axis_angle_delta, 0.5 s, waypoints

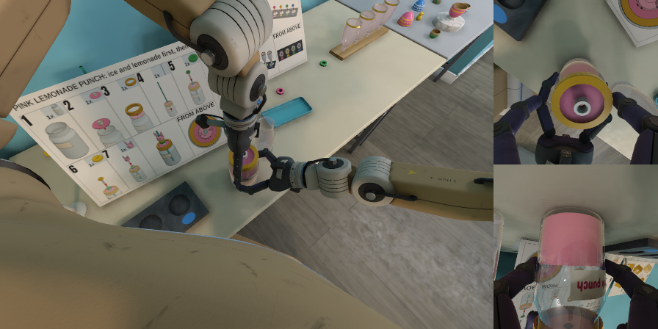R 320 126 58, 0 86 -50, -100 0 0, 71, tips 0 -50 146, 0 38 146. L 318 129 128, 1 0 -100, 97 24 1, 85, tips 0 51 146, 0 -51 146. Base. Camera 83 24 581, 44 17 -88, 37 -93 0

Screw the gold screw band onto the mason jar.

right position: 0.1 0.0 0.0; rotation: -0.04 0.32 -0.95 0.1; gripper: 5.6; thumb: 0.0 3.2 -0.5; index: 0.0 -4.3 -1.6
left position: 0.5 -0.6 -0.1; rotation: -0.01 0.00 1.00 59.9; gripper: 8.3; thumb: 0.0 -0.2 0.1
base: 0.0 0.0 0.0
